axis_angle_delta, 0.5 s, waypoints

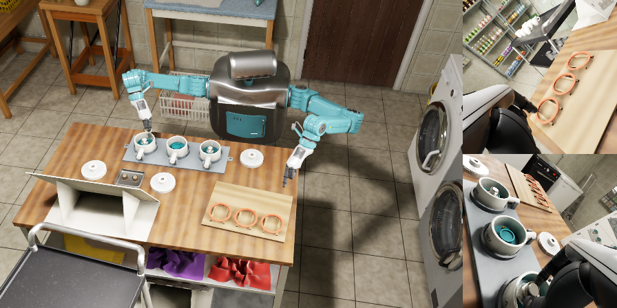R 419 -418 106, 0 -1 -100, 83 55 -1, 9, tips 15 30 124, 15 62 125, 7 45 62. L 639 231 152, 0 0 -100, -90 44 0, 72, tips 15 12 123, 15 -106 124, 6 -43 74. Base. Camera 1784 138 1418, -69 -9 -72, -15 99 2

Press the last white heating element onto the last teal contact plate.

right position: 2.6 11.1 0.1; rotation: 0.23 -0.08 0.97 2.2; gripper: 0.0; thumb: 0.4 3.1 -1.4; index: 0.6 -3.2 -1.5; middle: 0.0 0.0 0.0
left gripper: 7.1; thumb: 0.0 -0.1 0.0; index: 0.0 0.1 0.0; middle: 0.0 0.0 0.0
base: 0.0 0.0 0.0
